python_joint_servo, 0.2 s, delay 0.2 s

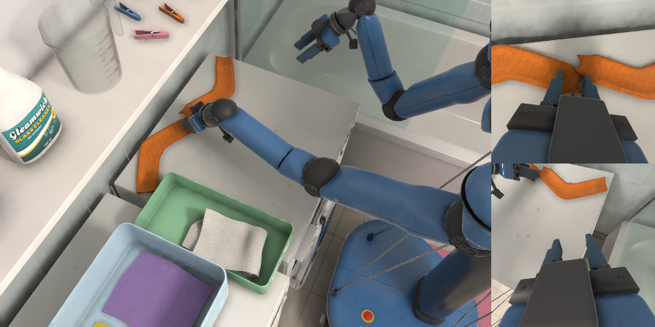R joints 26 25 121 36 -111 -29, 574 -321 998, 62 31 -72, 44 -90 0, 47. L joints -18 55 40 1 -53 -5, 824 -36 875, 63 -23 -74, -37 -93 -3, 38. Torso joints 569. Base. Camera 342 693 1995, 20 -49 -85, -93 -38 0
right.servo_j([0.455, 0.430, 2.108, 0.630, -1.932, -0.500])
right.gripper.move(0.047)
left.servo_j([-0.322, 0.951, 0.703, 0.020, -0.920, -0.081])
left.gripper.move(0.038)
torso.move(0.569)
base.move(0.000, 0.000, 0.000)

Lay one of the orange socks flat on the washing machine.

right.servo_j([0.455, 0.431, 2.105, 0.629, -1.931, -0.500])
left.servo_j([-0.321, 0.961, 0.655, 0.021, -0.882, -0.083])
